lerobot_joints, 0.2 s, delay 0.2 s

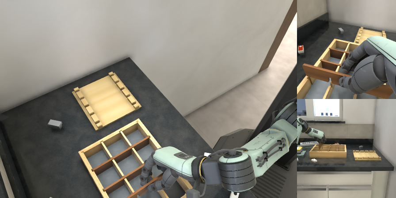R joints 15 31 86 -43 -89 96, 701 -320 979, 47 -23 -85, -36 -93 6, 1, tips 19 46 148, 30 66 150, 8 66 150, -13 51 68. Torso joints 658. Camera 919 -172 1697, -50 -36 -79, -59 81 1
{"j1.pos": 15.1, "j2.pos": 30.5, "j3.pos": 85.7, "j4.pos": -42.9, "j5.pos": -88.6, "j6.pos": 95.7, "grip.pos": 1, "thumb_x.pos": 19.4, "thumb_y.pos": 46.1, "thumb_z.pos": 148.5, "index_x.pos": 30.4, "index_y.pos": 65.7, "index_z.pos": 150.0, "middle_x.pos": 7.8, "middle_y.pos": 65.9, "middle_z.pos": 149.6, "ring_x.pos": -13.4, "ring_y.pos": 50.7, "ring_z.pos": 67.5, "t1.pos": 657.9}

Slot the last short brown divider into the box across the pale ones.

{"j1.pos": 15.3, "j2.pos": 30.1, "j3.pos": 85.1, "j4.pos": -42.4, "j5.pos": -87.8, "j6.pos": 97.2, "grip.pos": 0, "thumb_x.pos": 21.7, "thumb_y.pos": 66.4, "thumb_z.pos": 140.9, "index_x.pos": 28.8, "index_y.pos": 56.4, "index_z.pos": 146.8, "middle_x.pos": 7.2, "middle_y.pos": 57.5, "middle_z.pos": 145.8, "ring_x.pos": -13.4, "ring_y.pos": 50.8, "ring_z.pos": 67.4, "t1.pos": 657.9}
